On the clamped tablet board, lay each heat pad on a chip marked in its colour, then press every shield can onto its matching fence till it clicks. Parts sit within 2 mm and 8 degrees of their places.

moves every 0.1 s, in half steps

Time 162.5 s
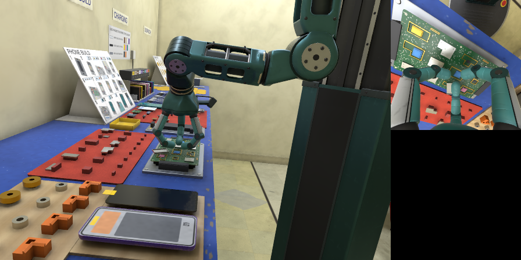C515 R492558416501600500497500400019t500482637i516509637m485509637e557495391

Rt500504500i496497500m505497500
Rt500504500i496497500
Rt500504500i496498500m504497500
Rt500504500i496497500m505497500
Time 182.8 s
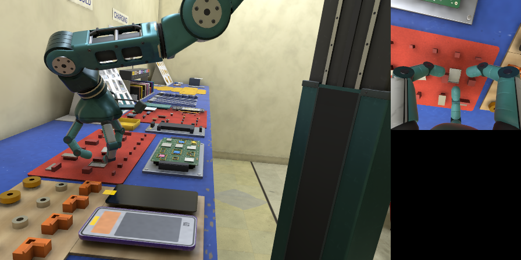C515 R450561394506600501460503408044t500469637i526515636m474515636e501481385

R488502504498530513500m501499499
R494502501499518509500t500499500i499500500m500500501
R497500500t500501500i499499500m502499500
Rt500501500m501499500
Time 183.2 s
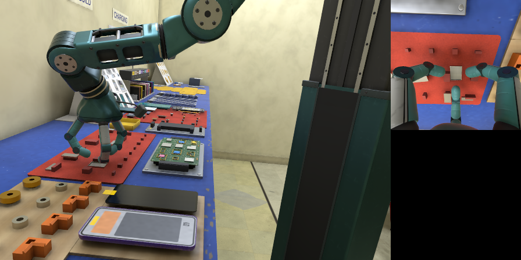C515 R448561395500600500449500414042t500469636i525514636m475515636e502482387

R498500499500500500500i500500501
Rt500502500
Rm499500500
R500502500t500501500
R498512499
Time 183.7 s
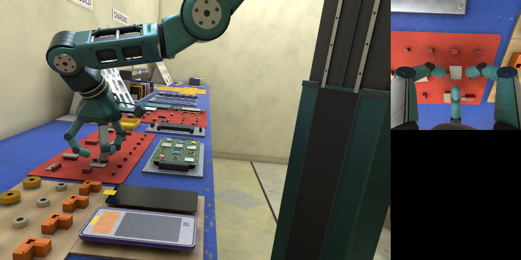C515 R448561395500600500449500414041t500471636i525515637m475514636e501481386

R497522500
R497522500
R498514499
R500506500
